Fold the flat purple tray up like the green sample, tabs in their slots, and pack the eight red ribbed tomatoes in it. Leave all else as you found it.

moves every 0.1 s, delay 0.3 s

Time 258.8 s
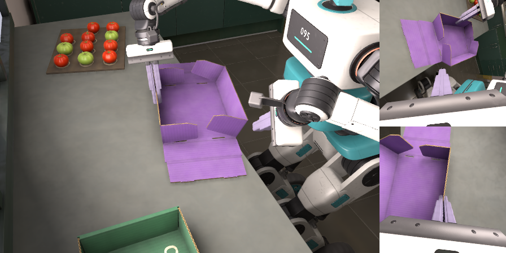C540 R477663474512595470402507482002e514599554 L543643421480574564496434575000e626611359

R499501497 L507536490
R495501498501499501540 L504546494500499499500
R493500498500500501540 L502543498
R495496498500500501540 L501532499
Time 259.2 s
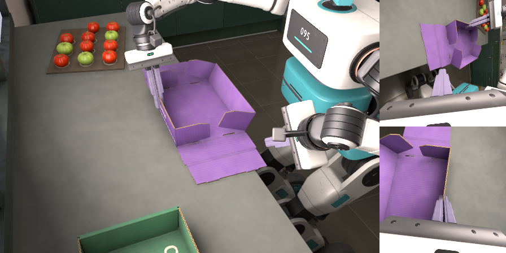C540 R479663470518595473407507465002e514601547 L549651412475570566476429566000e640619361

R499481500501500500540 L500517500
R503469503501500500540
R506474512500500501540
R507486524499500501540
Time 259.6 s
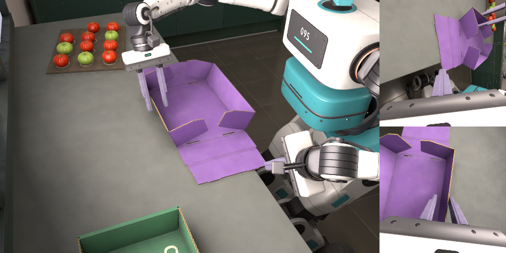C540 R477662469517595473407507465042e515600544 L550667412476571566475429566000e641620361

R510491537498500501540
R513490546498500501540 L500500500
R514488550498500501539e512491558
R515488551498500501521
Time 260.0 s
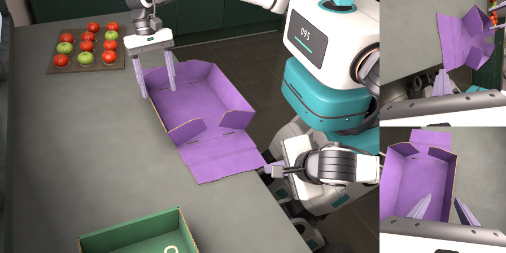C540 R479653474516595473407506465082e515596551 L550668412476571566475429566000e641620361

R515487551499500501500
R514488549499500501500
R512490541499500500500
R509493530499500500500
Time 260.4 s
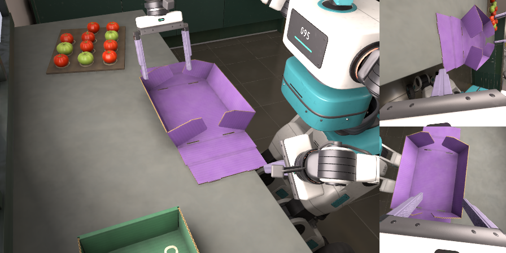C540 R485648495513594470406502465128e520593576 L550668412476571566475429566000e641620361

R504497516
R501499505
hold
hold
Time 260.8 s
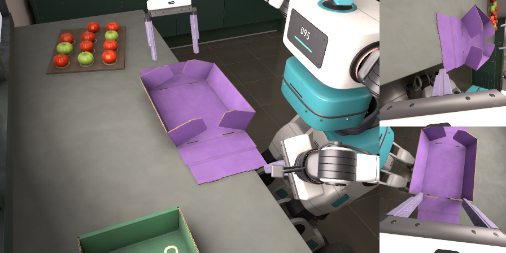C540 R490644513511594467406499465128e528595593 L550668412476571566475429566000e641620361

hold
hold
R501500500
L501500500
hold
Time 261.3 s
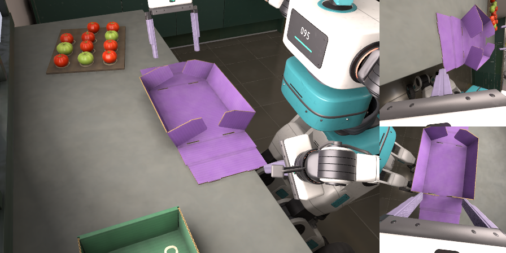C540 R491643514512594468406500465128e528595594 L550668412476571566475430566000e641620361

hold
hold
R502511495500499500492 L499502498
R503520490500499500483 L498504496
R501519492 L498505496
